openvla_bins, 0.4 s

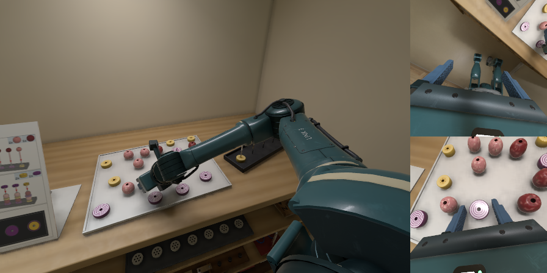R -187 149 579, -51 36 78, 68 -38 63, 58. L -364 82 111, 0 86 51, 75 -34 56, 110. Base. Head -41 31. Camera 451, 0 -86 -51

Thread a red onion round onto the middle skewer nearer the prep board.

128 128 128 128 128 128 112 128 128 128 128 128 128 255 128 128 128 128 128
